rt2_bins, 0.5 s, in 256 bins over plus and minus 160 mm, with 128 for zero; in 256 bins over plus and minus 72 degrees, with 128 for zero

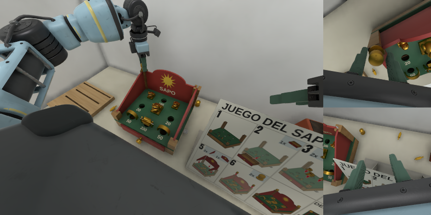R 465 -145 325, 52 24 -82, 43 -90 0, 49. L 574 350 211, 0 0 -100, -67 -75 0, 38. Base. Camera 179 36 507, 55 29 -78, 47 -88 0

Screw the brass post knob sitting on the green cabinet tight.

0 128 128 128 128 128 128 141 128 128 128 128 129 229 166 128 128 128
